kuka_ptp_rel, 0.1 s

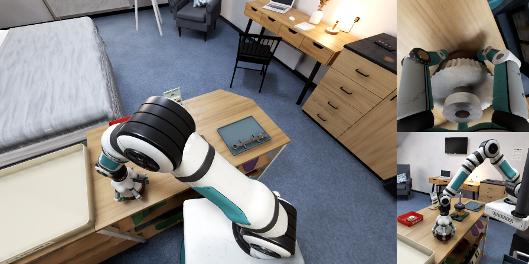R joints -63 40 106 0 34 -47, 296 465 33, 0 0 -100, -35 94 0, 96, tips 0 -58 147, 53 -17 146, 33 45 146, -33 44 146, -52 -17 146. Torso joints 724. Base. Head -5 54. Camera 14 184 821, 59 -6 -81, -9 -100 0

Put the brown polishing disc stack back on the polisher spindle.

PTP_REL {A1 0.04, A2 -1.20, A3 0.07, A4 0.00, A5 1.14, A6 -0.04}
GRIP(81.2)
